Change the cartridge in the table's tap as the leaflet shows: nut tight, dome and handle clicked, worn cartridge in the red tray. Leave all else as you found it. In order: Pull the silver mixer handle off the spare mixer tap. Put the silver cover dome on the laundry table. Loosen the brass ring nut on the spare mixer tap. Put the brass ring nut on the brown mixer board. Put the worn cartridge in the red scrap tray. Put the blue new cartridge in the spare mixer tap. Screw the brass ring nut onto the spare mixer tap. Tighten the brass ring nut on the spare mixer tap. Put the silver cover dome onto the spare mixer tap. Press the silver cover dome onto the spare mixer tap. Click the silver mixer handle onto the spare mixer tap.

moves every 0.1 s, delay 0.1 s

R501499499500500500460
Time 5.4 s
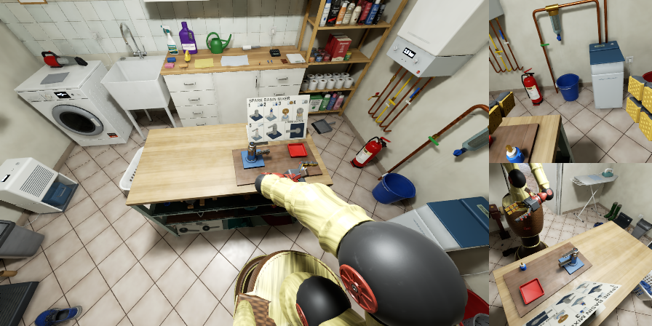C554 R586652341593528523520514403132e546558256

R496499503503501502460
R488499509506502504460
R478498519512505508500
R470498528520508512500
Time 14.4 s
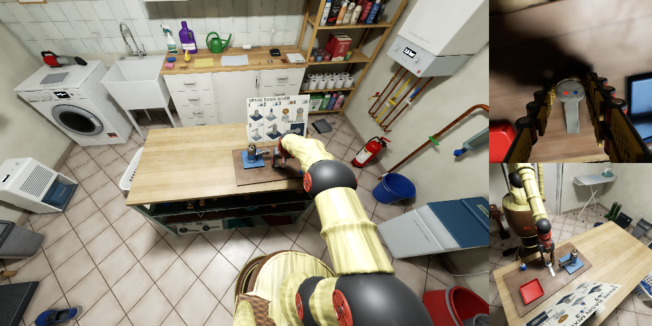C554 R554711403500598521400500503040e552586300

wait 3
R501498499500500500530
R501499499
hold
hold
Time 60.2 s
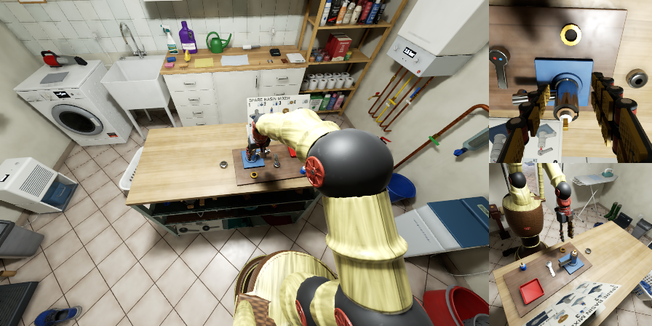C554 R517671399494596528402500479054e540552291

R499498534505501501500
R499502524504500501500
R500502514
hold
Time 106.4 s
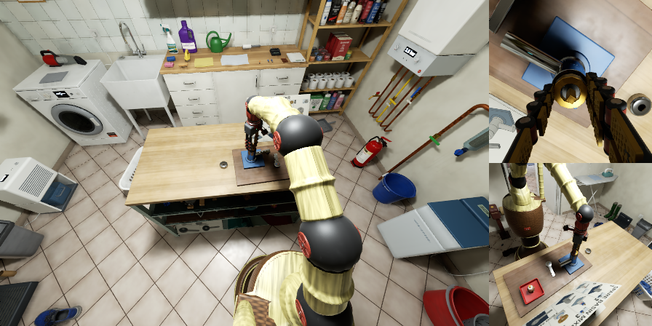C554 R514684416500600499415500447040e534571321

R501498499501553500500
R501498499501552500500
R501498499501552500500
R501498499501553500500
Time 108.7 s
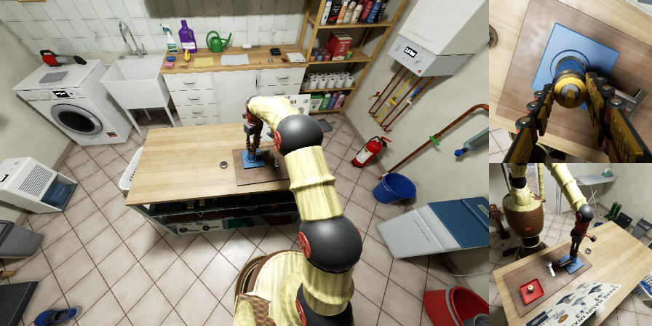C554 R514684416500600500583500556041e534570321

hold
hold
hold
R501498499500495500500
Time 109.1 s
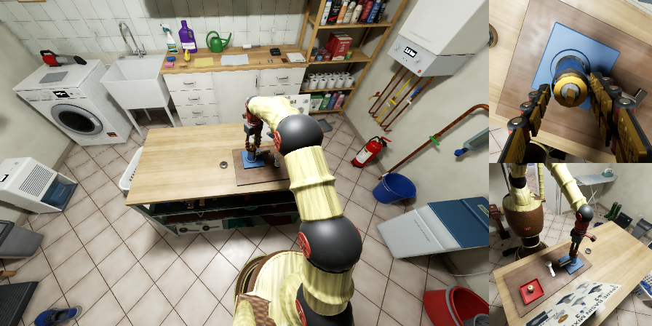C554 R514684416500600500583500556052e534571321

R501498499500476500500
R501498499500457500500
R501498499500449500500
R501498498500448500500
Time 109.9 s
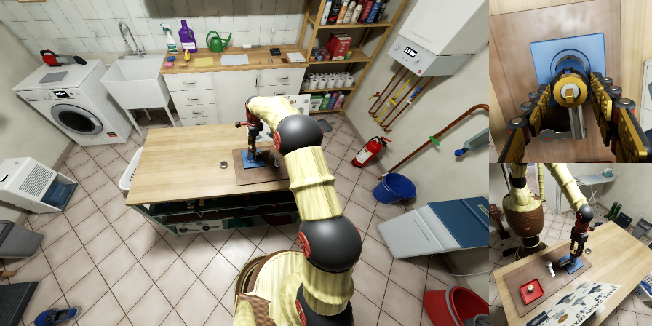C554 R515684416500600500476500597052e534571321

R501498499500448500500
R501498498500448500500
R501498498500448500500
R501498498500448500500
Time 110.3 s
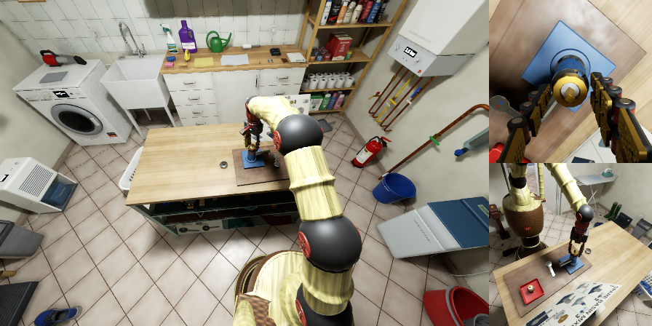C554 R515684416500600500414500551052e534570321

R501498499500448500500
R501498499500448500500
R501498499500447500500
R501498498500447500500
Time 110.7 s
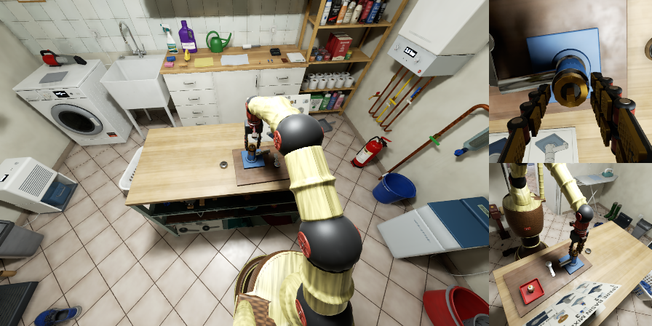C554 R515684416500600500403500476052e534570321

R501498498500448500500
R500498498500448500500
R500498499500448500500
R501498499500448500500
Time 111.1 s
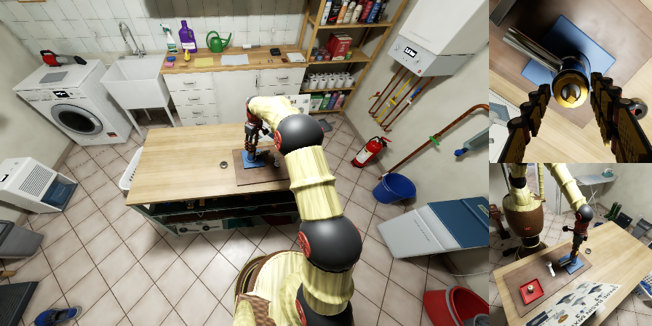C554 R514684416500600500449500414052e534570321

R501498499500448500500
R501498499500448500500
R501498498501447500500
R501499498501447500500
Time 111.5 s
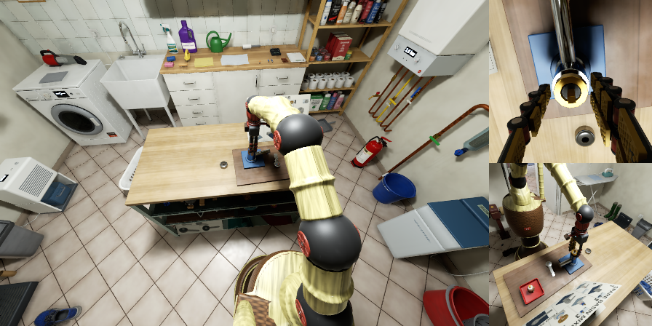C554 R515684416500600499524499403052e534570321

R501498498500448500500
R500498499500448500500
R500498499500448500500
R501498498500453500500
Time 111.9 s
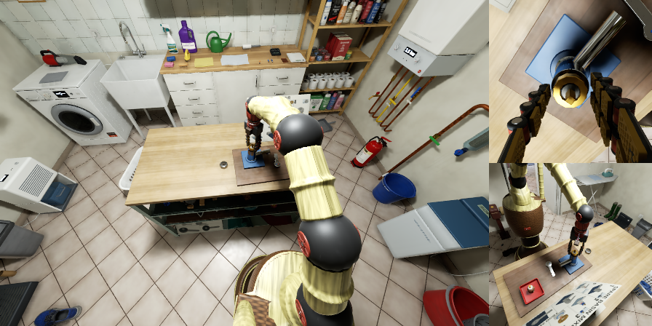C554 R514684416500600500586500449052e534571321

R501498499500471500500
R501498499
Re499510502
hold
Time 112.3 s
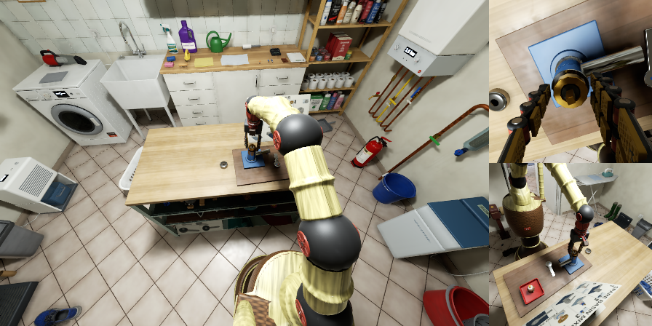C554 R514684416500600500598500482052e534571321

hold
R501497499500500500460
R501498498500500500460
R501498498500500500460
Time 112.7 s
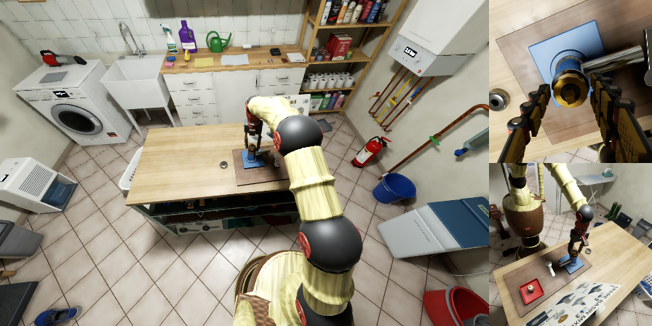C554 R514684416500600499598500482052e534571321

hold
R501498499501500500460
R501498499501500500460
hold
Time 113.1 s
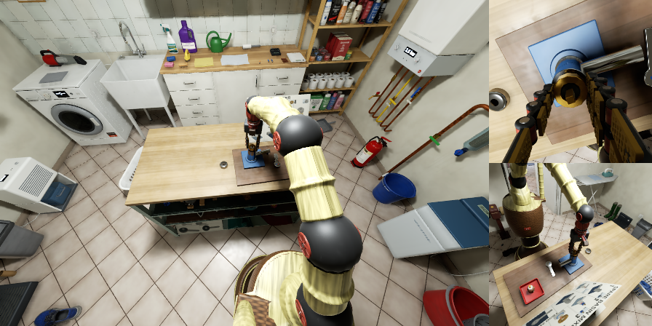C554 R515684416500600500598500482040e534571321

hold
R501498499500505500500
R501498499500523500500
R501499499500541500500
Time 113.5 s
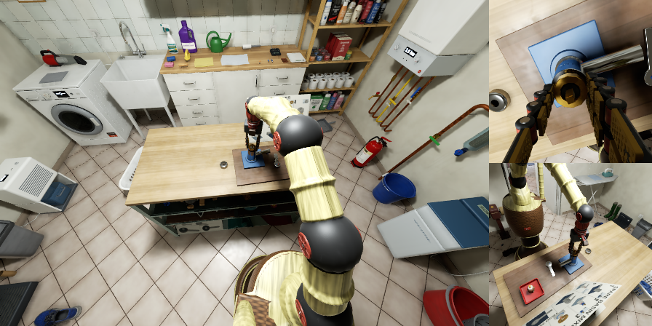C554 R515684416500600500597500475040e534571321

R501499499500549501500
R501499499500550501500
R501499499500551501500
R501499499500551500500
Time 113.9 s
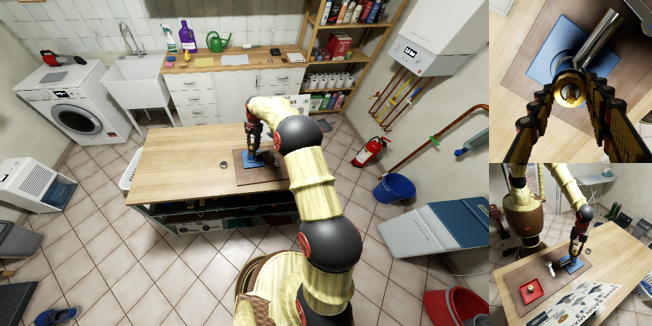C554 R515684416500600500556500417040e534571322

R501499499500551500500
R501499499501550500500
R501499499501550500500
R501499499501551500500
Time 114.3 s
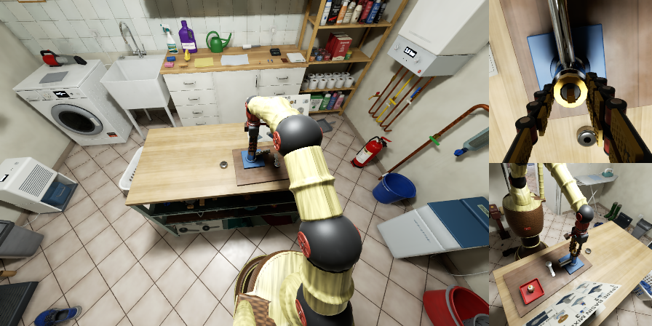C554 R514684416500600499484499401040e534571322

R501499499501551500500
R501499499501550500500
R501499499501550500500
R501499499501551500500
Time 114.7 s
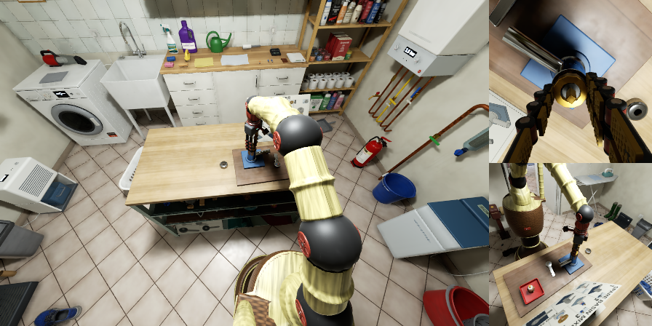C554 R514684416500600499420499439040e534571322

R501499499501551500500
R501499499501551500500
R501499499501550500500
R501499499501547500500
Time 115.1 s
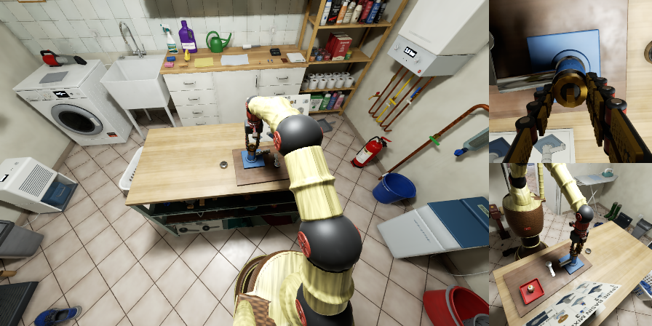C554 R514684416500600499401500511040e534571322

R501499499501536500500
R501499499501525499500
R501498499500519499500
R501498499500518500500
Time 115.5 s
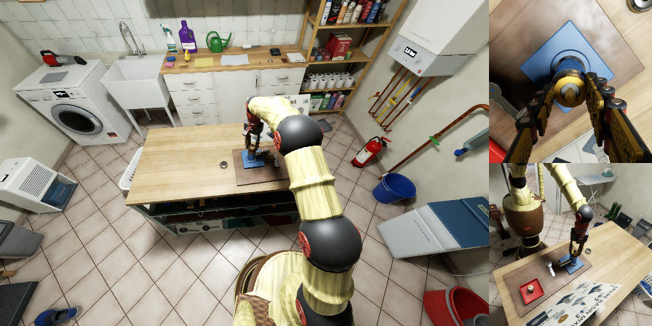C554 R514684416500600500418500557040e534571322

R501498499500518500500
R501498499500519500500
R501498499500519500500
R501498499500518500500
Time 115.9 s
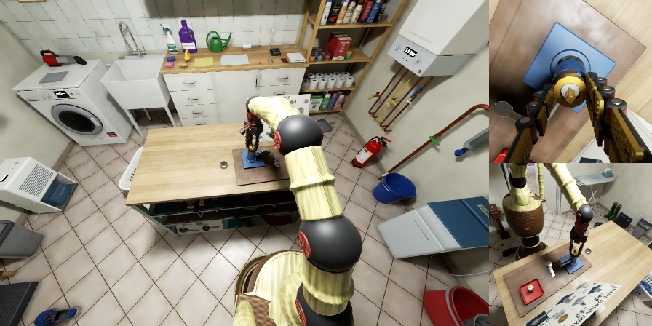C554 R515684416500600500437500577040e534571322

R501498499500518500500
R501498499500519500500
R501498499500520500500
R501498499500519500500
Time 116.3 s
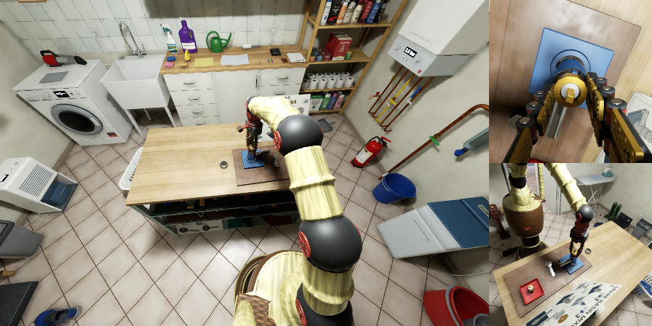C554 R515684416500600500458500591040e534571322

R501498498500496500500
hold
hold
hold
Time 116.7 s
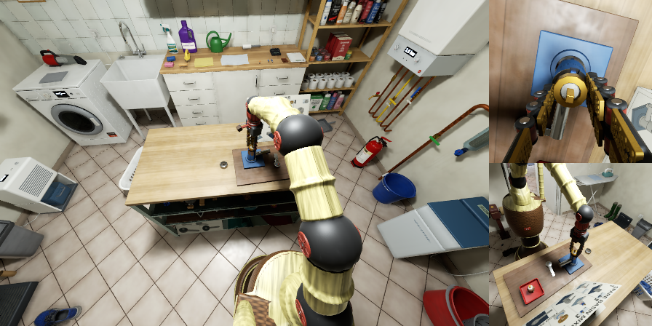C554 R515684416500600500460500592040e534571321

hold
R501498499500498500530
hold
hold
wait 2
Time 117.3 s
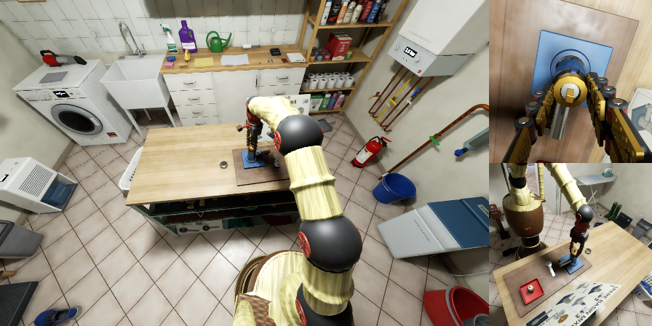C554 R515684416500600500459500591048e534571321

hold
hold
hold
R501494498500499500500
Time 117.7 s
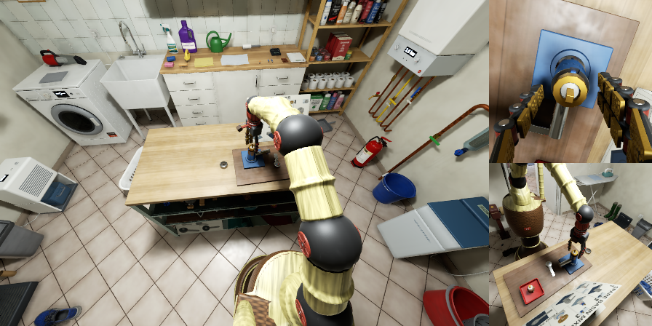C554 R515684416500600500458500591070e534571321

R501479498501496499500
R497465497502490498500
R484464491502481497500
R469473485502474496500
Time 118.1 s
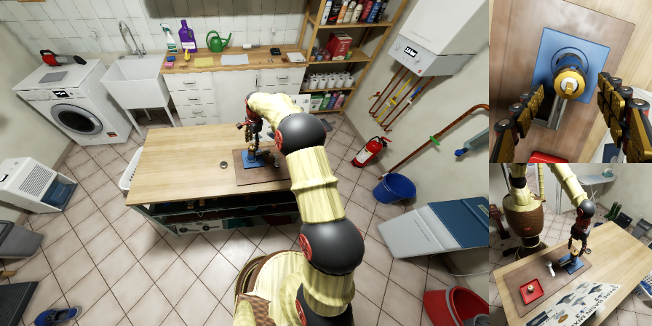C555 R513675415502600502449499586070e533565316

R457486483504468495500
R451494482506464495500
R450499479507462495500
R450500479507460496500
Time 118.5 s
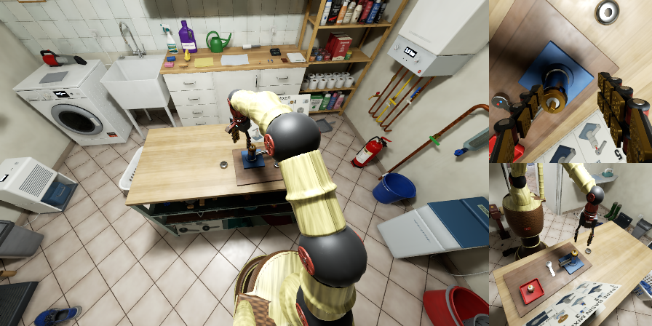C554 R494670408506599511414500551070e524560308

R453509480508460498500
R459521484508461500500
R473536489507463501500
R487547495507467501500
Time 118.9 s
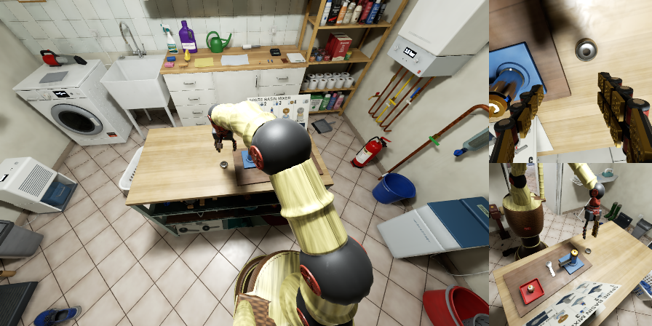C554 R475677402499597524400501494070e519560303

R497551498506472502500
R500546499504478503500
R502535499502487502500
R502522499502495502500
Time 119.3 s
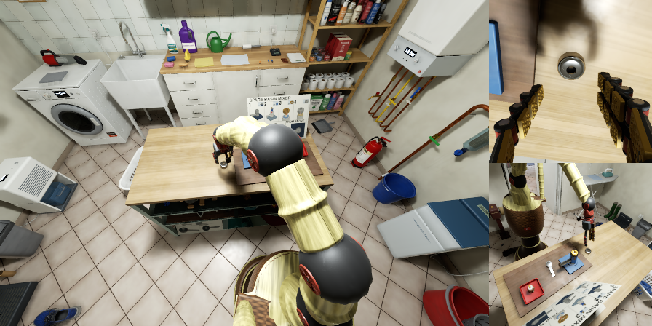C554 R473698401487595528410501457070e518566307

R502510498501499501500
hold
hold
hold
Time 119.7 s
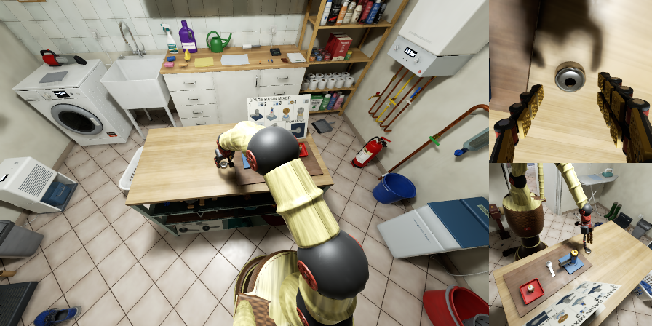C554 R473702401486595529411501454070e518568308

hold
R501498500
hold
hold
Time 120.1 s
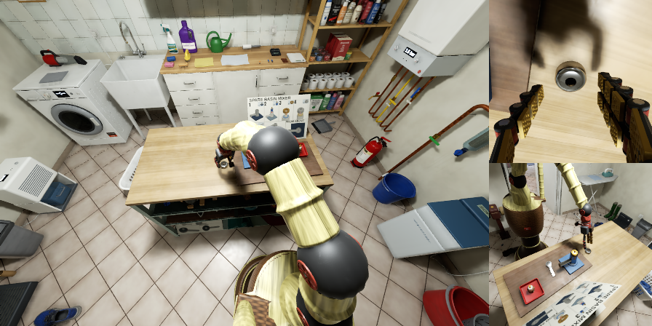C554 R473702401486595529411501455070e518568308

R501500499
R499510503
R497521506
R497524507
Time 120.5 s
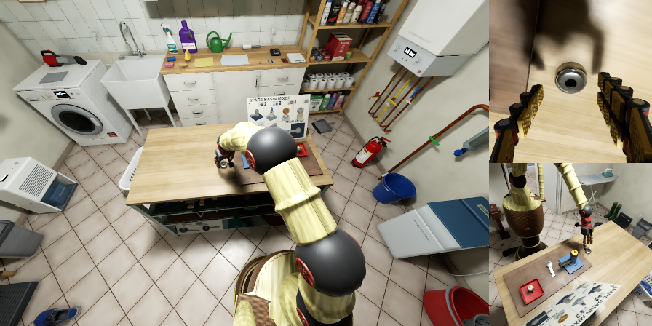C554 R472707403486595529411500455070e517572312

R497521506
R498513504
R500508501
R500502500
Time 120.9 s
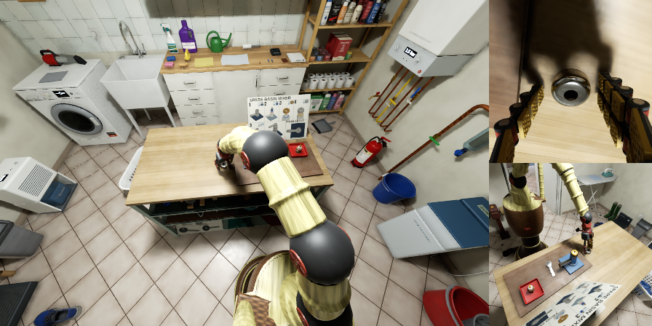C554 R471715405486595529411501455070e515577314

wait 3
R501498499500500500460
R501498499500500500460
R501498499500500500460
hold
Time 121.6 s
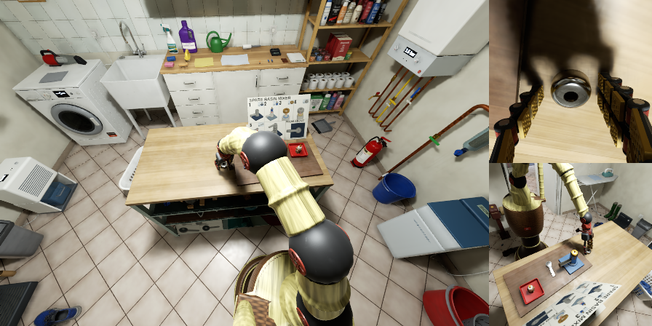C554 R471715405486595529411501455069e515577315

R501498499500500500460
R501498499500500500460
R501498499500500500460
R501498499500500500490
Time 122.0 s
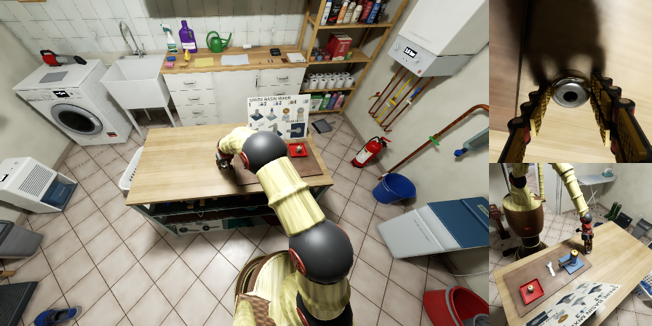C554 R471715405486595529411501455051e515578315

R501498499501500501490
R501498498501500501490
R501493498500500500500
R501483499
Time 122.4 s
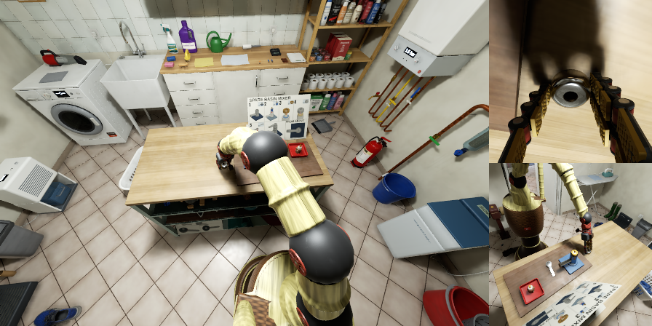C554 R471715405485594529411500455050e515577315

R500469500
R501457499500501500500
R501450498500503500500
R501447498500504500500
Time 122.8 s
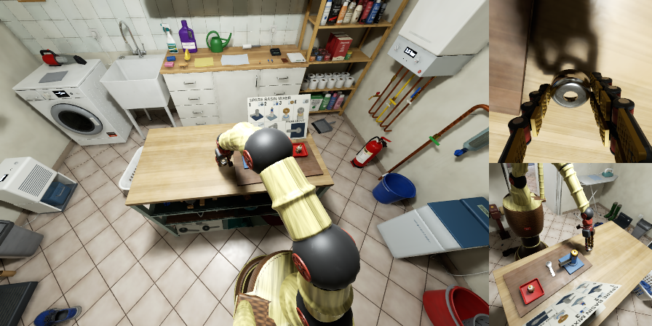C554 R471701405486594530410500456050e518568309

R502447499499505500500
R504447500499505500500
R512451502500505499500
R524456504500506499500
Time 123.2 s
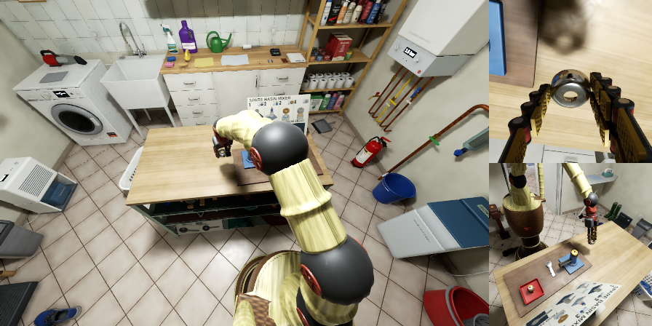C554 R472679405488594530408500462050e522558302

R536467506499506500500
R545479509500506500500
R550490510500506500500
R551496510500505500500
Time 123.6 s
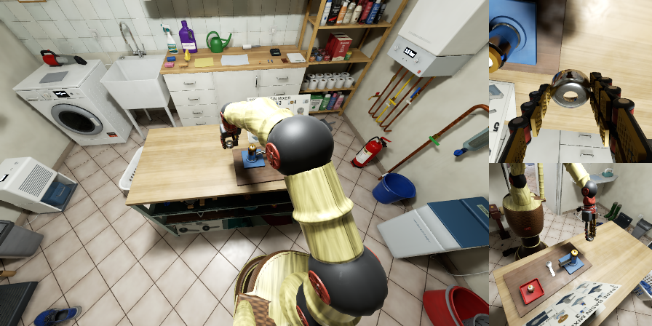C554 R488668409490595531405500470050e530553300

R551499509500505499500
R551500509500505499500
R543504507
R529512505500502500500
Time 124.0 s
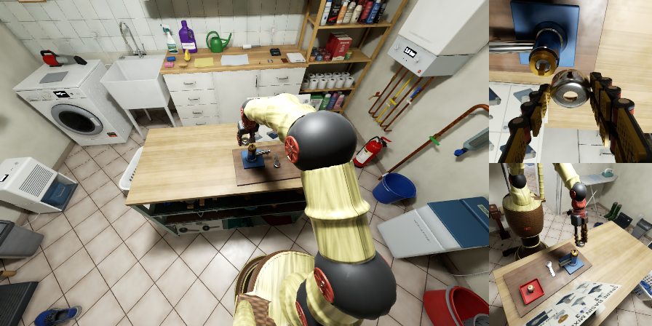C554 R509668413492595531403500477050e537553301

R516517502
R506515500
R501509498
hold
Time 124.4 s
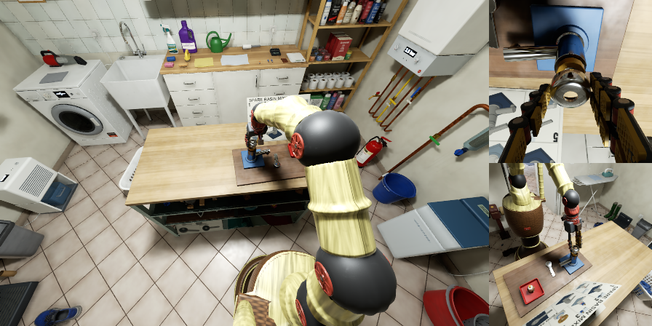C554 R515675414493595531402500478050e538555303

hold
hold
hold
R501500500
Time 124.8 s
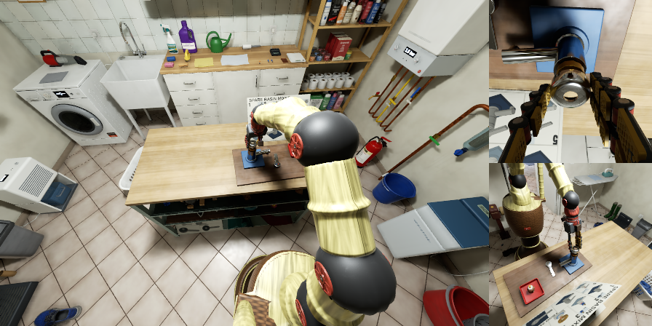C554 R515675414493595531402500478050e538555304

R501502500
R501503499
R501503499
R501503499
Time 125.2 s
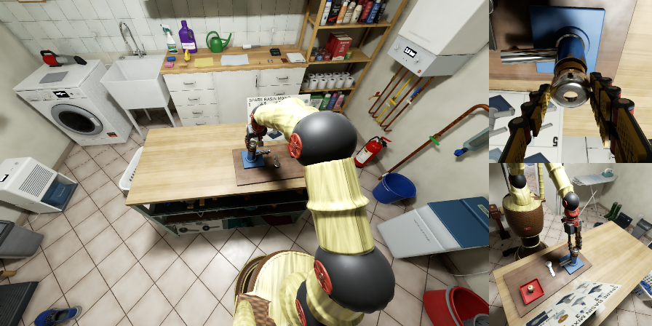C554 R515677414493595531402500478050e538556304

R501503499
R501502499
R501502499
R501502498
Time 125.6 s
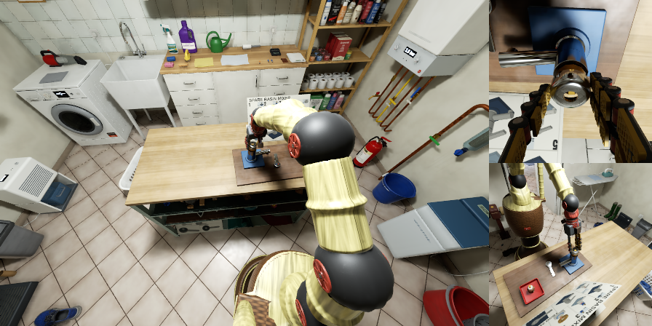C554 R515679415493595531402500478050e538557305

hold
R501499498
hold
R501499498
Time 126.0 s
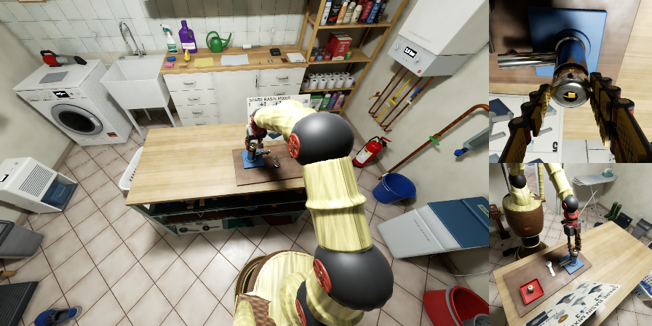C554 R515680414493595531402500478050e538557305

R501500499
R500501499
R500502499
R501502499
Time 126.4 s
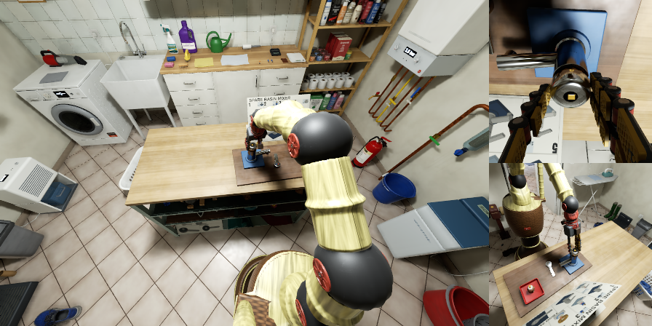C554 R515681415493595531402500478050e538558306

R501502498
R501502498
R501502498
R501502499
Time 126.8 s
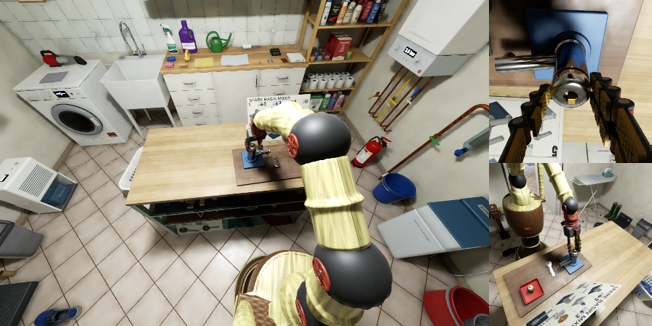C554 R515683414493595531402500478050e538558307

R501502499
R501502499
R501498499
hold
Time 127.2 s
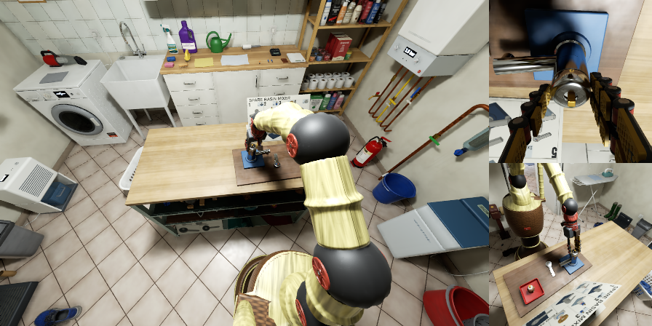C554 R515684415493595531402500478050e538559307

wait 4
R501498498500500500510
hold
hold
hold
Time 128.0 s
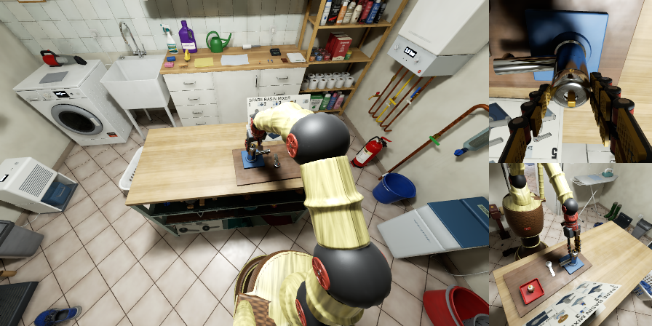C554 R515684414493595531402500478053e538559307

hold
hold
R501497500499500499500
R500494501493500498500
